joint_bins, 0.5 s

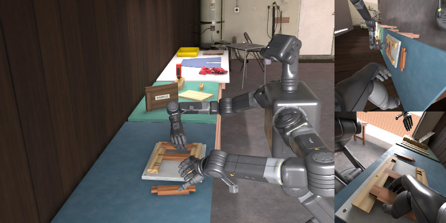R joints 55 41 -45 61 98 -102 -72, 458 -293 45, -32 0 -95, -3 100 1, 35, tips 17 21 124, 21 71 125, 5 71 125, -12 71 121, -27 70 109. L joints 62 97 -69 124 129 -32 -111, 402 313 192, 74 -8 -67, 11 99 0, 62, tips 15 -8 125, 21 -85 125, 4 -86 126, -12 -85 122, -28 -87 109. Torso joints 289. Base. Camera 275 1370 842, 15 -93 -34, -99 -15 -4

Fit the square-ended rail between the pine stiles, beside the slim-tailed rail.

126 126 127 124 126 131 123 55 127 131 127 128 127 128 128 128 128 128 129 128 128 128 128 128 128 128 128 128 128 128 164 128 128 128 128 128 128 128 128 128 128 128 128 128 128 128 128 128 128 128
